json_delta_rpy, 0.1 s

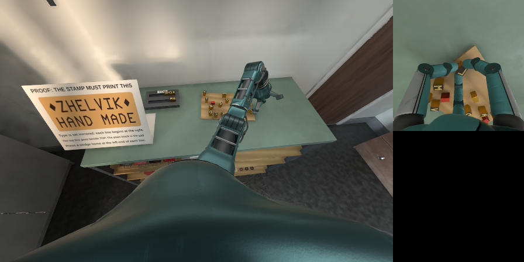R 530 -371 33, -17 -4 -98, -24 97 0, 16, tips 0 -10 148, 16 9 151, -17 10 152. Base. Camera 97 -7 599, 50 -5 -86, -11 -99 0

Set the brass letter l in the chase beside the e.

{"arm": {"position": {"x": -0.1, "y": 0.0, "z": 6.5}, "grip": 0.01}}
